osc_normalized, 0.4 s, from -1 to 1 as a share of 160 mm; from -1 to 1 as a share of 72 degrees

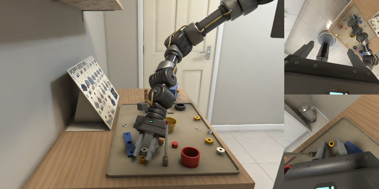R 626 -234 893, 60 37 -71, 52 -85 0, 34. L 455 -49 1431, 0 0 -100, 0 -100 0, 110. Base. Camera 876 193 1275, -48 -81 -34, -86 51 -1

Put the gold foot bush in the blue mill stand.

[-0.001, 0.000, -0.005, 0.000, 0.000, 0.000, 0.84, 0.000, 0.000, 0.000, 0.000, 0.000, 0.000, -1.00, 0.000, 0.000, 0.000]
